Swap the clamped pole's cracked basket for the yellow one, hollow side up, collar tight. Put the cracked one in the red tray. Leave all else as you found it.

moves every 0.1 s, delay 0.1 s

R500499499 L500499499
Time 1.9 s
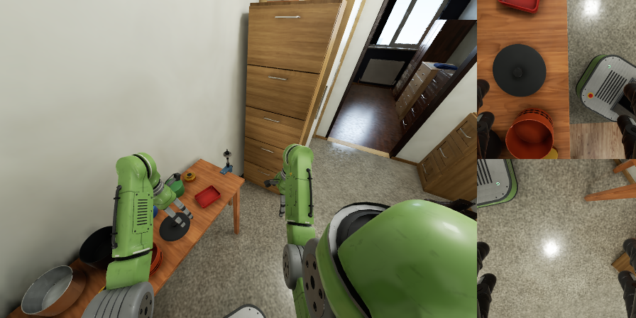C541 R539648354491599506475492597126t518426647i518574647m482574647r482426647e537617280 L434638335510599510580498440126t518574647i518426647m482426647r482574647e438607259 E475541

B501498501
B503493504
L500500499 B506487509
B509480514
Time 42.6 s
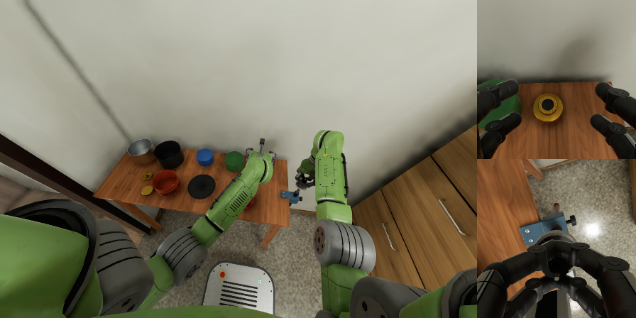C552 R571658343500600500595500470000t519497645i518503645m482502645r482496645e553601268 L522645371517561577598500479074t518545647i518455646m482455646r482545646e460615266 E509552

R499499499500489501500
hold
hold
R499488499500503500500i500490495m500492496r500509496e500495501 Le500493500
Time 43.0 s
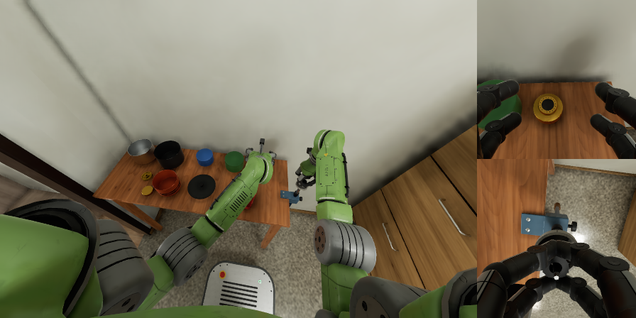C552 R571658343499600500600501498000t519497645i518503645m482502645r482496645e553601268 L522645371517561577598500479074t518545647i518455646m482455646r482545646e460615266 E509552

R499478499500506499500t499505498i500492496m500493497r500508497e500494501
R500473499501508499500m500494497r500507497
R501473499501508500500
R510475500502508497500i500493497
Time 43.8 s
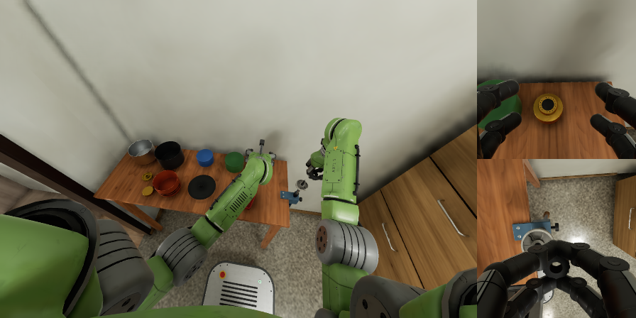C552 R580643343508599507597493478000t519497645i518504646m482503645r482496645e554601267 L522646371517562577598500479074t518545647i518455646m482455646r482545646e460615266 E509552

R549497500512506487500 L516501484499506500500
R548497500512506487500 L525502477499508501500
R548498500512506487500 L531503471499510501500
R548498500513506487500 L535504468499512500500
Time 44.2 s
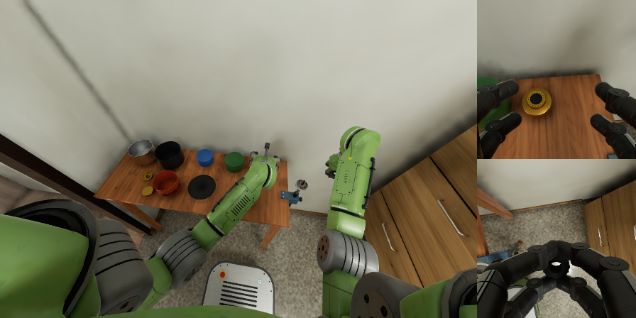C552 R602642344528594521592480467000t519497645i518503646m482503645r482496646e556608263 L529647365522563575596500471074t518545647i518455646m482455646r482545646e460615264 E509552

R545498500513506488500 L536504467499513499500
R535498500511504490500 L536504467499513499500
R525498500508503492500 L536504467500512500500
R513498500 L536504468501512499500
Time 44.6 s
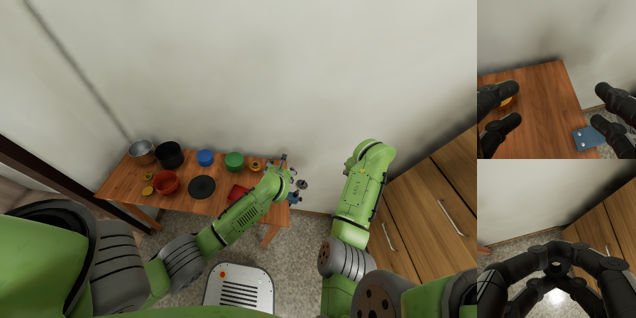C552 R621641344545583534585472455000t519497645i518503646m482503645r482496646e558614260 L545649351535563569589500454074t518545647i518455646m482455646r482545646e461615262 E509552

Re504521505 L534505470501512499500e506510498
R499499499501500499500 L529507478500510499500
Re503516505 L524510489500507499500
L519512498500505499500
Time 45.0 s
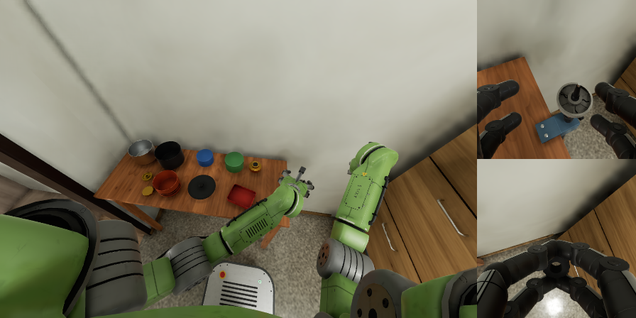C551 R625640345548580536583471453000t519497645i518503646m482503645r482496646e558617259 L560651339546562563580501441074t518545647i518455646m482455646r482545646e464618262 E509552

L515513505
L511514510
L509514511
L508512511
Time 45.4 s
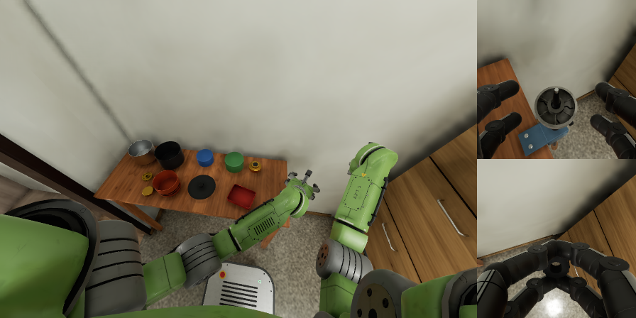C552 R625641344549580536583471453000t519497645i518503646m482503645r482496646e558618259 L568657340549562561578500437074t518545647i518455646m482455646r482545646e470619264 E509552

L506510510
L503506505
hold
hold
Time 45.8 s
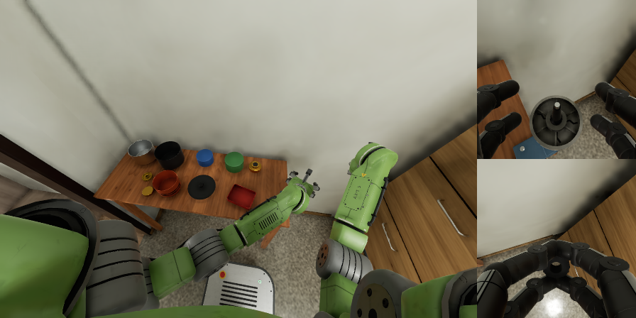C552 R625641344549580536583471453000t519497645i518504646m482503645r482496646e558618259 L571662344549562561578500437074t518545647i518455646m482455646r482545646e473620267 E509552

hold
Lt500497500i500503500m500503500r500497500
L499499500t500492500i500509500m500509500r500491500
Lt500488500i500512500m500512500r500488500
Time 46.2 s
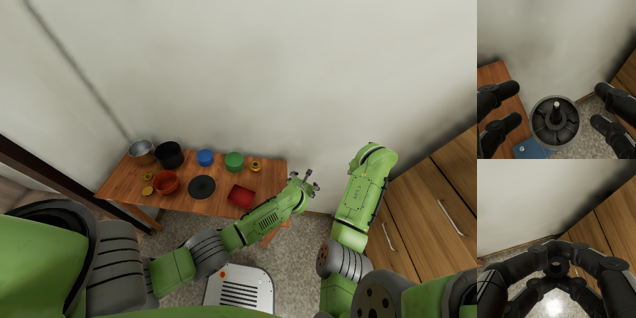C552 R625641344549580536583471453000t519497645i518504646m482503645r482496646e558618259 L571662344549562561578500437071t518543647i518457646m482457646r482543646e474620267 E509552

Lt500498500i500503500m500503500r500497500
Lt500494499i500508499m500508499r500492499
Lt500496500i500504500m500504500r500496500
Lt500496500
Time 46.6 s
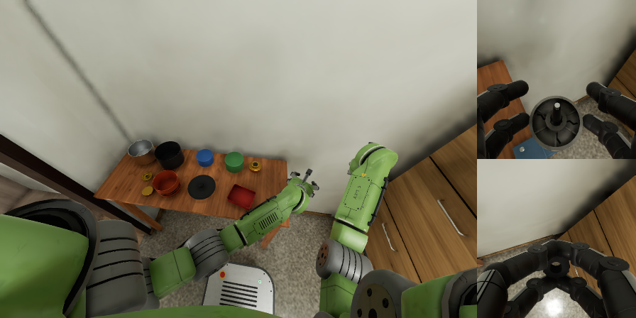C552 R625641344549580536583471453000t519497645i518504646m482503645r482496646e558618259 L571662344549562561578500437053t518535646i518466646m482466646r482534646e474620267 E509552

Lt500496499i500506499m500508499r500492499
L499498499
L499490499t500494499i500507499m500511498r500489498
L499480499t500502501i500497501m500502500r500498500
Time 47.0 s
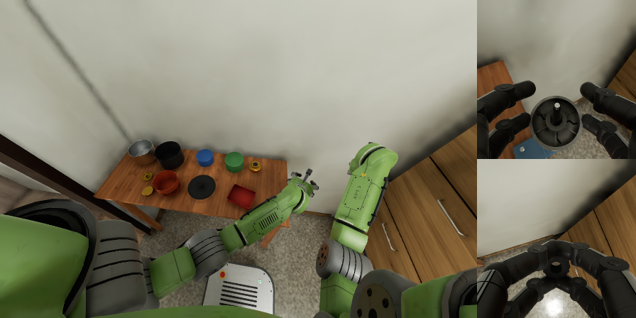C552 R625641344549580536583471453000t519497645i518504646m482503645r482496646e558618259 L571662344549562561578500437042t518530646i518472645m482466646r482534646e474620267 E509552

L499474499t500503501m500502500r500497500
L498473499i500495501m500503500
L496468500500499500500r500496500
L491466502500496500500m500504500
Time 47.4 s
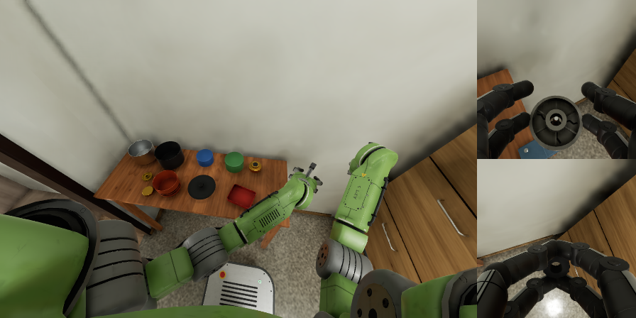C552 R625641344549580536583471453000t519497645i518504646m482503645r482496646e558618259 L571651344549562561578500437046t518532646i518469646m482466647r482534647e473617267 E509552

L479480506499491501500m500505500r500495500
L468497510497486502500
L461508510497483501500r500494499
L457514507498482501500m500506499
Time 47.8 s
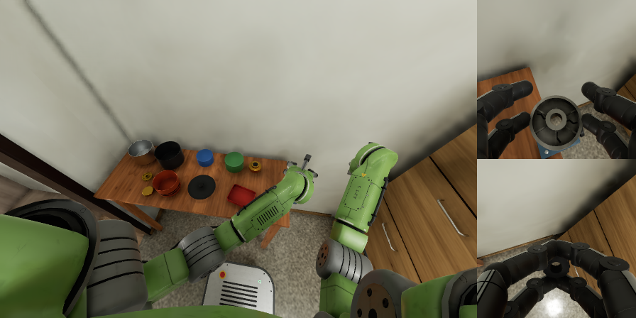C552 R625641344549580536583471453000t519497645i518504646m482503645r482496646e558618259 L561644348539564566587499450047t518532646i518469646m482466647r482534647e472615267 E509552

L452516501499482501500
L447516494499483501500m500507499r500494499
L444516488498484501500r500493499
L443514484498484501500m500507499
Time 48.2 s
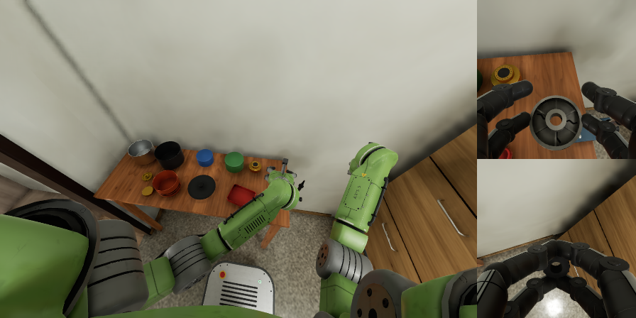C552 R625641344548580536583471453000t519497645i518504646m482503645r482496646e558618259 L539651348521566572596499473047t518532646i518469646m482466647r482534647e463618262 E509552

L442513482499485501500m500508498
L444512480499487501500r500492498
L448512481499488501500
L454510483500489501500m500508499
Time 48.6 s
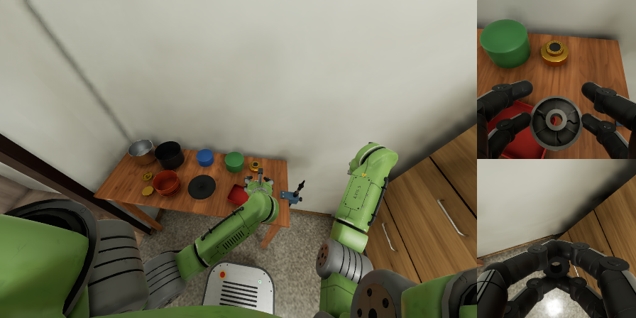C551 R625641345548580536583471453000t519497645i518504646m482503645r482496646e559618259 L515657340506568573600499493047t518532646i518469646m482467647r482534647e449619253 E509552

L465508487500491501500m500509499r500491499
L476506491500494501500
L488503495
L496501498m500510498r500490498
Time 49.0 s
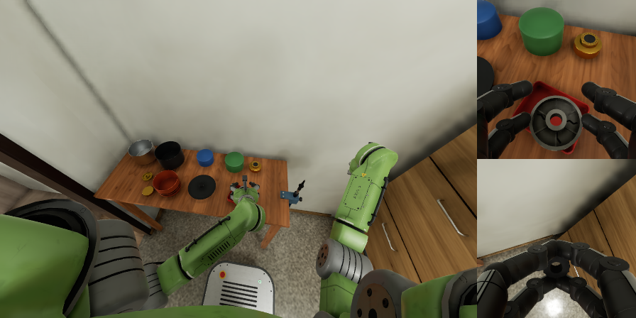C551 R625641345549580536583471453000t519497645i518504646m482503645r482496646e559618260 L501660336498568573600499503047t518532646i518469646m482467647r482533647e439619247 E509552

Ri500493497
hold
Lm500511498r500490498
L499504502r500489498
Re500499500 L498512508e505511502
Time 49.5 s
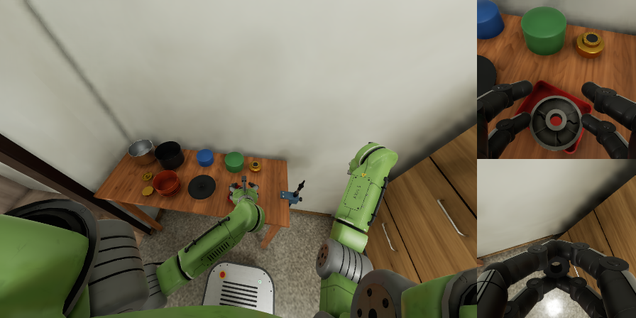C551 R625641345549580536583471453000t519497645i518504646m482503645r482496646e558618259 L501660336497568573600500504047t518532646i518469646m482467647r482533647e439619246 E509552

L497521515
L497529520m500512498r500488498
L497532520
L497531517500500500500
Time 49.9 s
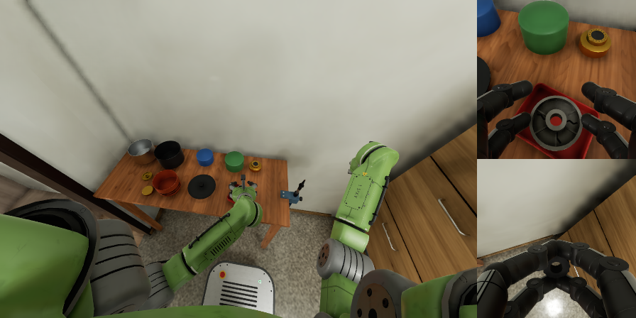C551 R625639345549580536583471453000t519497645i518503646m482503645r482496646e559617260 L500668342497568573600500504047t518532646i518469646m482467647r482533647e442622248 E509552

L497526512
L498522507m500513498r500487497
L499520503
L499520500
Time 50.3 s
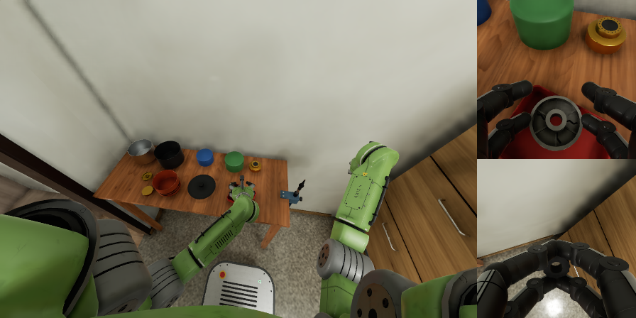C552 R625640344549580536583471453000t519497645i518504646m482503645r482496646e558617259 L499680348497568573600500504047t518532646i518469646m482467647r482533647e446627250 E509552

L499519499
L500517499m500514497r500487497
L500512499
L499505499r500486497
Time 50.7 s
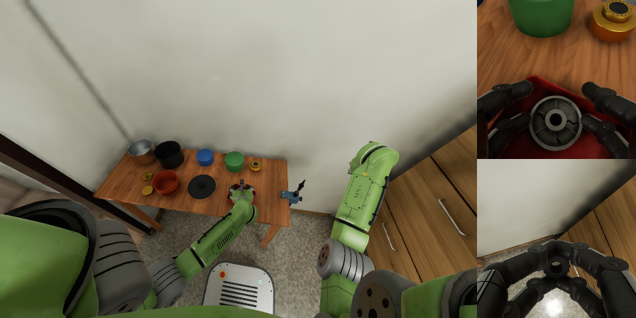C551 R625640345549580536583471453000t519497645i518504646m482503645r482496646e558617259 L499688349497568573600500504047t518532646i518469646m482467647r482533647e446629251 E509552

Lm500515497
hold
Lt500501500i500498500m500514497r500487497
Lt500507500i500493500m500508498r500493498
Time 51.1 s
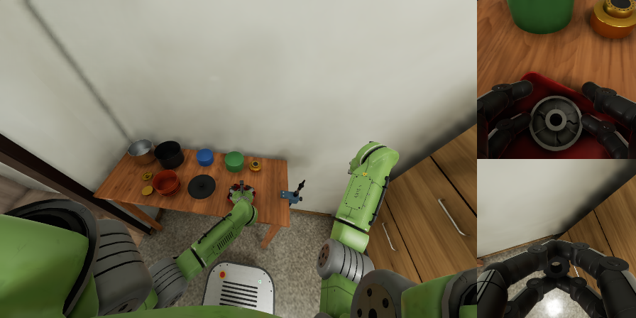C551 R625640345549580536583471453000t519497645i518504646m482503645r482496645e558617259 L499690349497568573600500504047t518532646i518469646m482467647r482533646e447629251 E509552

Lt500509500i500490500m500504499r500497499
Li500492500m500502499r500498499
Lm500501499r500499499
Lm500499500r500499500
